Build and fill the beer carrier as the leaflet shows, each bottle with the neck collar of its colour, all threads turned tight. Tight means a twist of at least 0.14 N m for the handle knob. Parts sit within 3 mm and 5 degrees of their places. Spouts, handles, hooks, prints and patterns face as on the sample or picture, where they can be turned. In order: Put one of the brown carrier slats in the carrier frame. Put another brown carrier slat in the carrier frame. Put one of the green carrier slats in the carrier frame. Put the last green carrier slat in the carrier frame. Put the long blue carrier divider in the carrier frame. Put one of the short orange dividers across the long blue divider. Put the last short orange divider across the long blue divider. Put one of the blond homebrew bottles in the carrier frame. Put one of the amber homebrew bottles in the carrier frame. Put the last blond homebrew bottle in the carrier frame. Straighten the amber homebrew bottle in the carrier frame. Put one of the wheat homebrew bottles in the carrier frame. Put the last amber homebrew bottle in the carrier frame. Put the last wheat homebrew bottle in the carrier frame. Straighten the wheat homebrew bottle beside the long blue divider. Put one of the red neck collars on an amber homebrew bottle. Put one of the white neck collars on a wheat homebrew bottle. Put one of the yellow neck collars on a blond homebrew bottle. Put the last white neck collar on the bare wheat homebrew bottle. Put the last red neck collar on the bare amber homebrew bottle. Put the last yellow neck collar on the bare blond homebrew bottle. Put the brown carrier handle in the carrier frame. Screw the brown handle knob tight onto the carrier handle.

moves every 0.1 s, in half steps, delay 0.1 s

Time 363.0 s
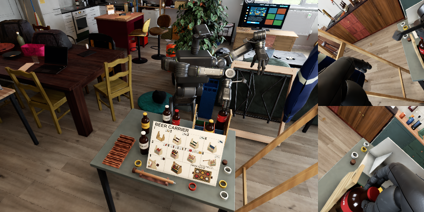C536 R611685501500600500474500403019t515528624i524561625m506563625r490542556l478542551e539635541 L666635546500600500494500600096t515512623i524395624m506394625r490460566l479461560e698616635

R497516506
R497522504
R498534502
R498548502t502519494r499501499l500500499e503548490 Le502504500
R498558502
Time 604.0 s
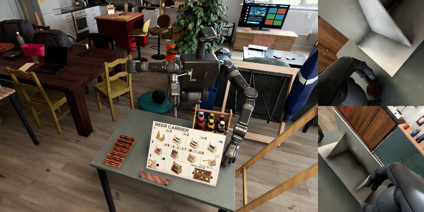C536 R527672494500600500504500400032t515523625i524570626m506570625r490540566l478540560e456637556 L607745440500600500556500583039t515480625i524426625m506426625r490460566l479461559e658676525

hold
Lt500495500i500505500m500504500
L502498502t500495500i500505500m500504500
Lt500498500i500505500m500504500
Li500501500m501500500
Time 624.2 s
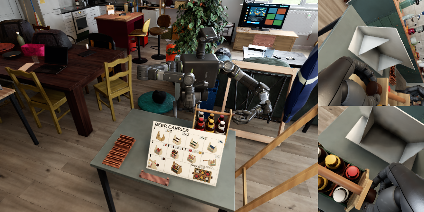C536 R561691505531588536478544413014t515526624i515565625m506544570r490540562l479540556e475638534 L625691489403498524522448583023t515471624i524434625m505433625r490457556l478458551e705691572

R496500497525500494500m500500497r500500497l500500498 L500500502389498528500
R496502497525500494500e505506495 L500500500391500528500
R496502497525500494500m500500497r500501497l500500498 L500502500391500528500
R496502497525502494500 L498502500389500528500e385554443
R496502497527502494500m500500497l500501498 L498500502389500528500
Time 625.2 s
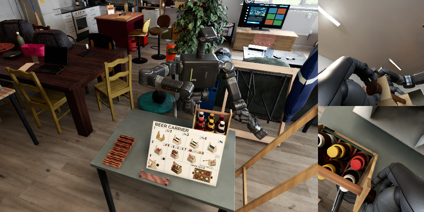C536 R561691505540559570485579441015t515525624i515564625m507545563r490542556l478541551e479644530 L625692489404498527503598518023t516471624i524434625m505433625r490457556l478458551e660718553

Ri505470487r500501499
Rt503526491i504476491
Rt501509498i501492498r500501500 L500498502504500499500
R500498502496500499500t500499500i499500500r500499500 L499498504515500496500
R499496504488500502500t500499500i500501500 L499498504551500485500e535522550
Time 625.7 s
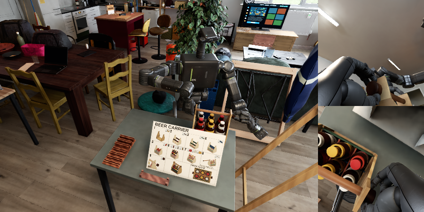C536 R560691505540560570484579441016t515524624i516565625m507545563r490543556l478542551e479644530 L625692489404499527504598519023t516471624i524434625m505433625r490457556l478458551e660718552

R499494504479500505500t500499500i500502500 L499496504588500477500
R501494506473500506500t500498500i500502500 L501496504609500473500e587512596
R503494507473500508500t500495500i500505500m500500502r500500502l500499501 L501496504613498472500
R501494506475500506500t500496500i500506500m500499506r500499504 L502496502611498472500
R501494504473500506500t500498500r500501505l500498505 L500496502613498472500e623420544
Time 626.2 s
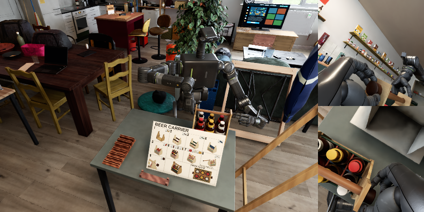C536 R560691505536574556481565426023t515520624i515570625m507545564r490541557l478541551e477641532 L625692490404498526522549584023t515471624i524434625m505433625r490457556l478458551e677720570

R499496504473500506500t500501500i500502500m500500506r500499506l501499504 L498496502611498472500t503468487i496520493m501516494
R499496506473500506500m500500506l501498504 L498494502611500472500
R499496506475500506500r500499504l501500504 L500496500611498472500
R499496506475500506500m500500503l500500504 L500496500612498470500
R499496506473500506500m500500502r500500502 L500496498612498470500
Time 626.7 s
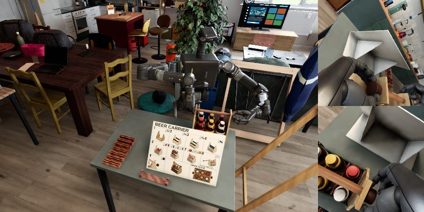C536 R561691505531588537477544413024t515520624i515574625m507544573r490540564l479539557e475638534 L625691490403498524522451584023t515471624i523434625m507432625r490457556l478458551e703694573

R499496506473500506500 L500496498612498470500
R499496506475500506500r500500501e506482503 L498498498614500470500
R501496506475500506500 L496498499609500472500
R501498506475500506500 L496498499609500472500
R499498508475500506500 L498498500605500473500e439466416
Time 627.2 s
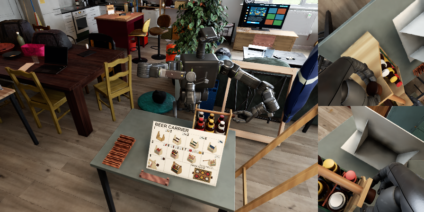C536 R561690505526596515476521405024t515520624i515574625m507544574r490540566l478539560e476634535 L625691489403500522500400502023t515472624i523434625m507433625r490457556l478458551e700678555

R499498506483500504500 L498498502567500482500
hold
L497498504
L497498504500502500500
hold
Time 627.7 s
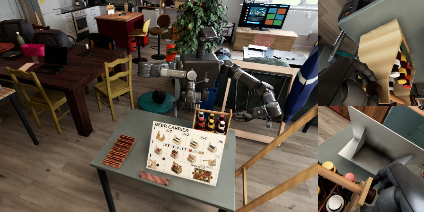C536 R561690505523597505475511404024t515520624i515574625m507544574r490540566l478539560e477632534 L625691489403502523489408463023t515472624i523434625m507433625r490457556l478458551e692674544

hold
hold
R498498502
hold
R496498501
hold
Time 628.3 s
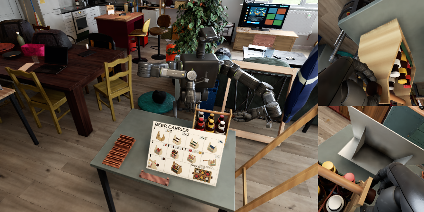C536 R561690505523597506475512404024t515520624i515574625m507544574r490540566l478539560e477633534 L625691489403502523489408462023t515472624i523434625m507433625r490457556l478458551e692674543

hold
hold
R500500502502500500500t500505500i500495500 L498498502496500501500
L498498502492500503500
R500498502502500500500i500495500 L500498502488500502500
R498498502504500499500t500504500i500495500 L500496502481500503500
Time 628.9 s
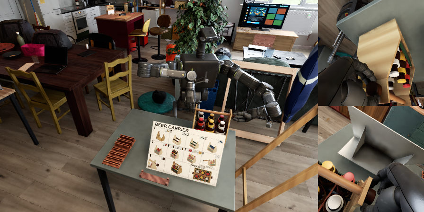C536 R560691505523597507475512404019t515523624i516570625m507544574r490540566l478539560e477633534 L625691489403501523491407465023t515472624i523434625m507433625r490457556l478458551e692674544

R498498500513500496500t500499500i500495500 L500498502450500513500
R498498498521500495500t500505499i500494499 L499498504414500522500
R498498498525500494500t501519495i502483495m500500497r500500498l501500498 L501496506393498527500t505467487i498519494
R498498498525500494500t503532489i504473489r500500497 L501496504389498528500
R496500497525500494500t504534487i505470487m500500497l501500497 L501498504389500528500e534538584
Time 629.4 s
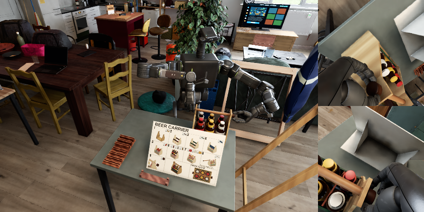C536 R560691505526595519476526406016t515524624i515566625m507544574r490540566l478539559e476634535 L625691489403500523505402519023t515472624i523434625m507433625r490457556l478458551e701679556

R496500497525500494500t504535486i506469486m500500497r500500497 L500498502391500527500
R496502497525500494500t504534487m500500497r500500497l501500497 L500498502391500527500
R496502497525500494500m500500497 L500500502391500528500
R496502497525500494500i506468486m500500497r500500497l500500498 L500500502391498528500
R496500497525500494500m500500497l500500498 L500500502390498530500
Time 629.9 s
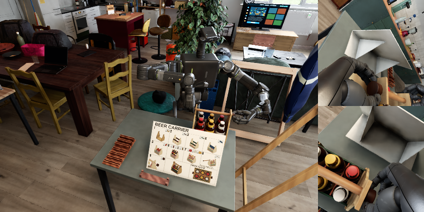C536 R560691505532586540478548415014t515526624i515566625m507544569r490540561l479539555e475637534 L625691490403499525524466591023t517472625i525434626m507433625r490457556l478458551e703695574

R496502497527502494500 L500502502390500530500
R496502497527502494500m500500497r500501497l500501498 L500502500388500530500e380592466
R496502497525500494500 L500500500391500528500
R496502499525500494500e507508493 L500498500389500528500
R496502499525500494500m500501498r500501499l500501499 L498498502389500526500t502467487i496519493
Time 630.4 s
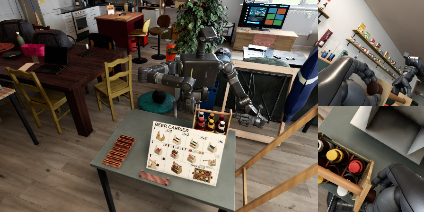C536 R560691505537572559482568429014t515526624i515566625m507544565r490541557l479540552e477642532 L625692489404498527519563575023t517472625i525434626m507433625r490457556l478458551e676721570

R496502499525500496500 L498498502395500525500
R498502500517500496500 L500498502433502516500
R498500502r499501499l500501499
hold
L502498502500500500500
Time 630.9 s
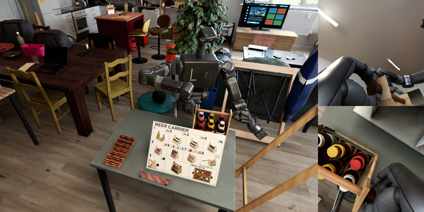C536 R560691504540559570485580441015t515526624i515565625m507545563r490542556l478541551e479644530 L625692489404499527504598517023t517471625i523433626m507433625r490457556l478458551e661718552

hold
Rt502527491i504476491r500501500
R500498502498500502500t500509498i501491498r500501500 L500498502504500499500
R499498504495500503500t500499500i500501500r500499500 L500498502515500496500
R499496504487500504500t500499500i500501500r500499500 L500498502551500485500
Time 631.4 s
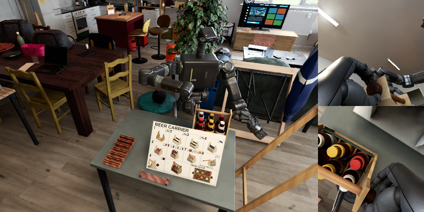C536 R560691504540560570485579441016t515525624i515566625m507545563r490543556l478542551e478644530 L625692489404499527505598519023t516472625i523434626m507433625r490457556l478458551e661718552

R499496504479500505500t500499500i500502500 L500498502588500477500
R501494506475500506500t500499500i500502500 L501498504607500473500e567520593
R501494506473500508500t500495500i500505500m500500502r500500501l500499501 L501498504613498472500
R501494504473500506500i500505500m500499506r500499504l501497503 L501496504611498472500
R501496504473500506500t500497500m500498507l500499504 L500496502613498472500
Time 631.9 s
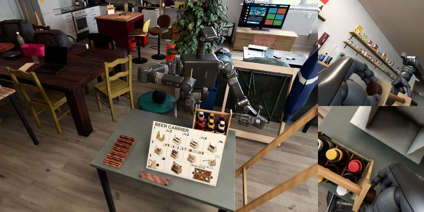C536 R560691505536575556481565426022t515521624i515571625m507545564r490542556l478541551e477640532 L625692490404498527522550584023t515472625i523434626m507433625r490457556l478458551e675722570

R501496506473500506500t500501500m499499507r500499507l501498504 L498496502611498472500e622398522
R499494506473500506500m499500506l501499506 L498496502612498470500
R499494506475500506500t500501500r500500504l501499504 L500496502612500470500
R499496506475500506500r500500502 L498496500613498472500
R499496506473500506500r500500502l500500501 L498496500614498470500
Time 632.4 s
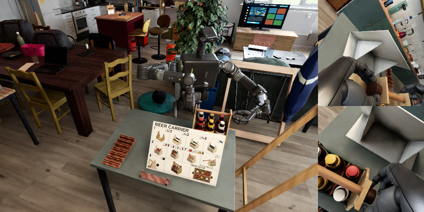C536 R560690505531588537477544413024t515520624i515574625m506543573r490540564l479539558e475637534 L625691490403498525522451584023t515472625i523434625m507433625r490457556l478458551e702697573

R499496506473500506500m500500501l500500501 L498496498612498470500
R499496506475500506500e504484503 L498496498612500470500
R499498506475500506500 L498498498614500470500
R499498506473500506500 L498498500612500470500e449454410
R499498508475500506500 L496498501601500472500
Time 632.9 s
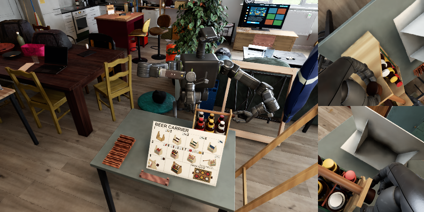C536 R560690505525596515476521405023t515520624i515574625m506543574r490540566l478539559e476633535 L625691489403500522500400501023t515472625i523434625m507433625r490457556l478458551e699680554

R501496506485500504500 L496496501565500483500
hold
L497498504504500499500
R499498504 L497498504500502500500
hold
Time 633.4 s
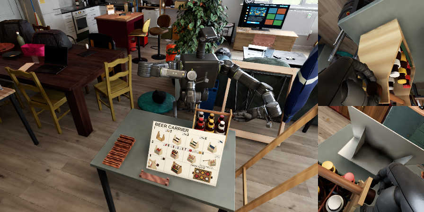C536 R561690505523597506475512404023t515520624i515574625m506543574r490540566l478539559e477632534 L625691489403502522489408462023t515472625i523434625m507433625r490457556l478458551e691675544

hold
hold
hold
Rt500505500i500494500 L500498502496500501500
R498498502 L500498502490500501500
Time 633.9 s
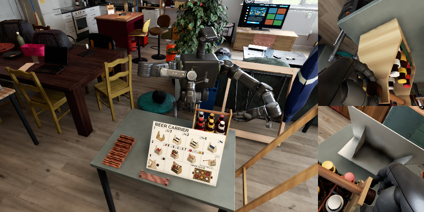C536 R560690505523597506475512404023t515520624i515574626m506543574r490540566l478539559e477632534 L625691489403501523490408463023t515472625i523434625m507433625r490457556l478458551e691675543

R498498502502500498500t500505500i500494500 L500498502488500502500
R498498500504500499500t500505500i500494500 L498496502481500503500
R498498500512500498500t499500500i500496500 L497498504450500513500
R498500498521500495500t501512497i502487497m500500499r500500499l500500499 L499498504414500522500
R498500498525500494500t503525492i504476492m500500497r500500497l501501498 L501498504395500527500e556526585
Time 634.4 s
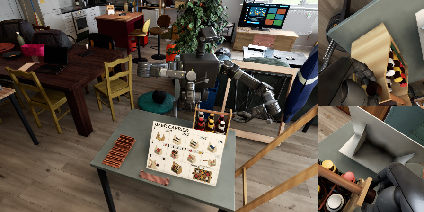C536 R560690505524596512475519405017t515524625i515568626m506543574r490540566l478539559e476633535 L625691489403501523497401490023t515472625i523434625m507433625r490457556l478458551e695677548

R498500498525500494500t504535486i505469486l501501497 L501496504391500528500t503467486i498518493m499516493
R498498498525500494500i505469486m500500497r500500497 L499496504389500528500
R498498498525500492500t504534487i505467485m500500497r500500497l501500498 L499498504391498527500
R497500495525500492500m500500497l500500498e502504498 L497500504391498528500
R497502495525500494500m500500497r500500497l500500498 L497500504391500528500
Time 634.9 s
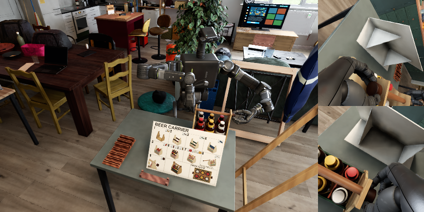C536 R561691505531589534477542412013t515527624i515566625m506543570r490540562l479540556e475636534 L625691489403498524520439577023t515472624i524434625m507433625r490457556l478458551e705687569

R496500497525500494500 L498500502389500528500
R496502497527500494500t505534486i506468486m500500497r500501497l500501498 L500502502389498528500
R496502497525500494500 L500502500391498528500
R496502497525500494500m500500497r500501497l500501498 L500502500391500528500
R496502497527500494500 L498500500389500528500e383554440
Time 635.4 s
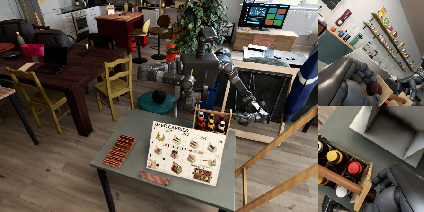C536 R561691505536577554481562424013t515526624i515566625m506543565r490541558l478541553e476638533 L625692490403498526523536590023t515472624i524434625m507433625r490457556l478458551e687715575

R496502497527500494500 L498500500389500528500
R496502497525502494500m500501499r500501499l500501499 L498500500389500528500
R496504497523502495500 L498500500397500525500
R496502499515500496500 L498498502433502516500
R498500500506500499500 L500498502475502506500
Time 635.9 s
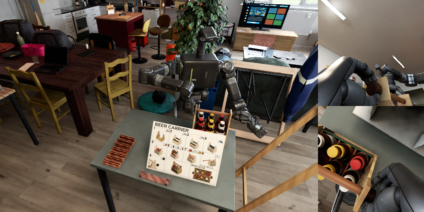C536 R560691505540560569484579440014t515526624i516566625m506544563r490542556l478542551e478643530 L625692489404499527505597522023t516471624i524434625m507433625r490457556l478458551e661720555

hold
hold
R498498500498500502500t503526491i504475491 L500498502505500497500
R498498500496500501500t501509498i501491498 L500498502515500494500
R498498502487500504500t500499500i500501500 L500498502550500487500e535522550
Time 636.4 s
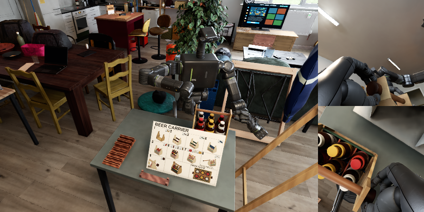C536 R560691505540560570485579441014t515526624i516566626m506544563r490542556l478542551e479643530 L625692489404499527505598520023t515471624i524434625m507433625r490457556l478458551e660718552

R499496504479500505500t500499500i499501500 L500498502588500479500
R499494506473500506500t500499500i500502500 L499496504609500473500
R501494506473500506500t500499500i500502500 L499496504611498472500e599488585
R501494504473500508500t500495500i500505500m500500502r500499501l500499501 L499496504611498472500
R501494504473500508500i500506500m500499506r500497503l500500503 L500496502611498472500e625420547
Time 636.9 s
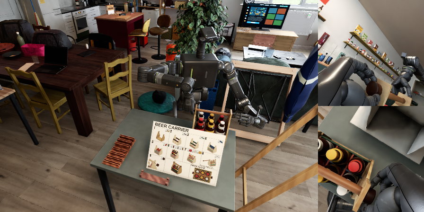C536 R560691505536574556481565426019t515523625i516569626m506544563r490542556l478542551e476640532 L625692490404498526522550584023t515471624i524434625m507432625r490457556l478458551e676721570

R501494506473500506500t500497500i500504500m500500506r500499506l501498505 L500496502611498472500
R499496506475500506500m500500506r500499505l500499503 L498496502611500472500
R499496506475500506500t500501500m500500505l501498505 L498496502611498472500
R499496506475500506500m500500504r500500502 L498496500612498470500
R497496506473500506500m500500503r500500502l501499503e499480508 L498496500612498470500
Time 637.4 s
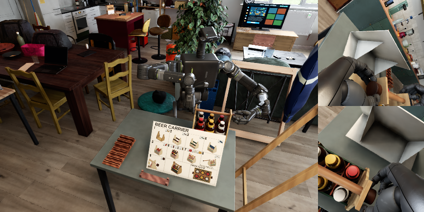C536 R561691505531588537477544413024t515520625i516574626m506544572r490540562l478539557e476636534 L625691490403498524522450584023t515471624i524434625m507432625r490457556l478458551e703695573

R497496506473500506500r500500502l500500502 L498496498609498472500
R499496508473500506500r500500502 L498498498612500470500
R501496506475500506500r500500502 L498498498614500470500
R501498506475500506500 L498498500611500472500
R501498506475500506500 L498498500603500473500e441466419
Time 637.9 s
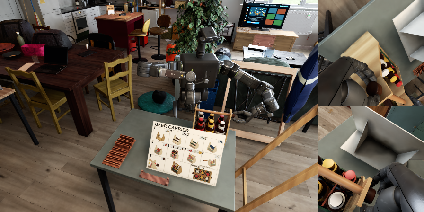C536 R560690505525596515475521405024t515520625i516574626m506544574r490540565l478539560e476632535 L625691489403500522500400501023t515471624i524434625m507433625r490457556l478458551e700679555

L498498502565500481500
R499498504494500501500 L497498504527500492500
L497498504t505468487i498517494m499518492
hold
hold
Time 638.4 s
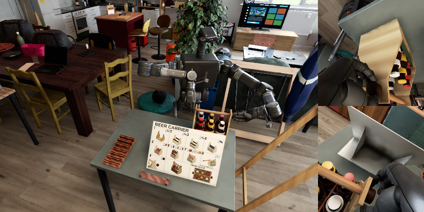C536 R561691505523597505475511404024t515520625i516574626m506544574r490540566l478539560e477631535 L625691489403502523489408462023t514471624i524434625m507432625r490457556l478458551e692674544

R498498502502500500500t500503500i500496500 L496498501494500501500
Rt500505500i500494500 L498498502490500503500
R498498502502500498500t500505500 L498498502490500503500
R498498502504500499500t499505500i499494500 L500498502483500504500
R498498500513500496500t499500500i500494500 L500498502448500513500
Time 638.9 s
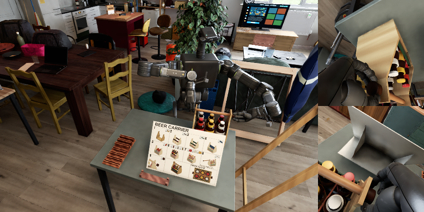C536 R560690505523597507475513404017t515524625i516569626m506544574r490540566l478539560e477631535 L625691489403501523491406468023t515471624i526434625m506433625r490457556l478458551e692675545

R498498498521500495500t500506498i500493498 L499498504412500521500
R498500498525500494500t502520495i503481494m500500498r500501498l500500498 L499498504393500527500
R498500498525500494500t504533489i505472488m500500497r500500497l501500497 L499498504389500526500
R498500498525500494500t504535487i505469486 L499496504391500527500e533538582
R499500496525500492500i503468485m500500497r500500497l501501497 L499496504391500528500
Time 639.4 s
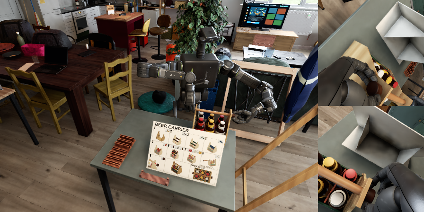C536 R560691505528593525475532409014t517526624i522566626m506544572r491540564l479539558e476633535 L625691489403499523512413547023t516472624i525434625m506433625r490457556l478458551e703682561

R503500496525498492500t501534486i498468485m500500497r500500497 L497498504391500528500
R500502498527498494500t504534486m500500497l500500498 L498500502389500528500
R498500498525500494500i504468486m500500497r499500497l500500498 L500500502391498528500
R496500497525500492500 L500502502391498528500
R496502497525500494500m500500497r500501497l500501498 L498502502391500528500
